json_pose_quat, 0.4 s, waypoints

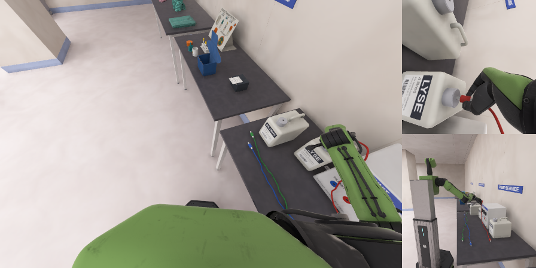R 463 -602 235, -13 -73 -68, 98 -20 3, 4, tips 16 34 124, 16 60 125, 7 45 62, -10 44 56. Base. Head 4 58. Camera 118 5 783, 53 4 -85, 7 -100 0
{"arm": {"position": [0.463, -0.602, 0.235], "rotation": [0.265, 0.712, 0.575, -0.303], "gripper": 0.004, "thumb": [0.016, 0.034, 0.124], "index": [0.016, 0.060, 0.125], "middle": [0.007, 0.045, 0.062], "ring": [-0.010, 0.044, 0.056]}, "base": [0.000, 0.000, 0.000], "head": [0.071, 1.010]}

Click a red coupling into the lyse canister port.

{"arm": {"position": [0.463, -0.603, 0.239], "rotation": [0.260, 0.713, 0.576, -0.304], "gripper": 0.000, "thumb": [0.021, 0.067, 0.108], "index": [0.022, 0.027, 0.108], "ring": [-0.010, 0.043, 0.055]}, "base": [0.000, 0.000, -0.001]}
